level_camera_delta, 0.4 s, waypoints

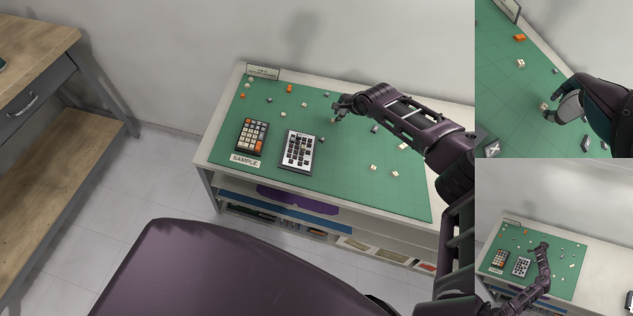R 341 537 443, -1 100 0, 19 0 98, 11, tips 13 22 104, 12 56 105, 5 36 63, -8 34 55, -18 33 50. Base. Camera 587, 0 89 46, 100 0 0

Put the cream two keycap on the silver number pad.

R503523505500499500501t500500500i500500500m500500499r500500500l500500500 B500500500
